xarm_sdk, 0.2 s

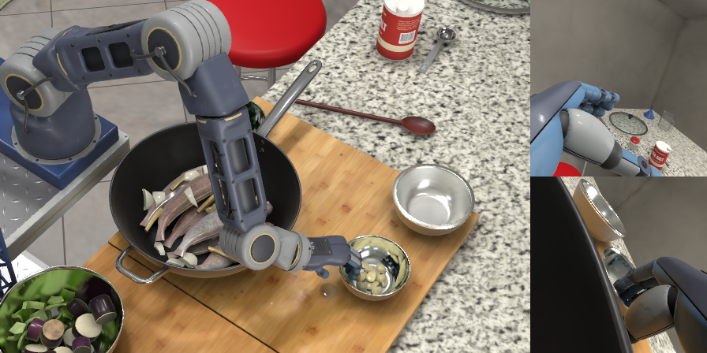R 278 -701 57, 25 -21 -95, 72 -62 33, 25, tips 13 17 105, 18 54 106, 3 56 105, -10 57 102. L 606 64 487, 4 -95 -32, -98 2 -19, 81, tips 13 10 103, 18 -89 104, 3 -89 105, -11 -90 102. Camera -509 -1034 1307, 54 34 -77, 57 -82 5
right.set_servo_cartesian([278.5, -700.9, 57.2, 161.0, -0.1, 49.4])
right.set_gripper_position(265)
right.move_thumb(12.9, 17.4, 104.9)
right.move_index(17.6, 54.4, 105.6)
right.move_middle(3.5, 55.8, 105.3)
right.move_ring(-10.4, 56.6, 102.4)
left.set_servo_cartesian([605.8, 64.3, 487.1, -149.1, -68.1, -120.3])
left.set_gripper_position(850)
left.move_thumb(12.6, 10.3, 103.3)
left.move_index(17.8, -89.0, 104.3)
left.move_middle(3.3, -89.5, 105.3)
left.move_ring(-10.6, -90.1, 102.1)

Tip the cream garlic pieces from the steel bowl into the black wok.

right.set_servo_cartesian([278.5, -700.8, 57.4, 161.0, -0.1, 49.4])
right.set_gripper_position(159)
right.move_thumb(12.9, 23.4, 104.9)
right.move_index(17.6, 48.4, 105.6)
right.move_middle(3.5, 50.8, 105.3)
right.move_ring(-10.4, 50.6, 102.4)
left.set_servo_cartesian([605.7, 64.5, 487.1, -148.9, -68.1, -120.5])
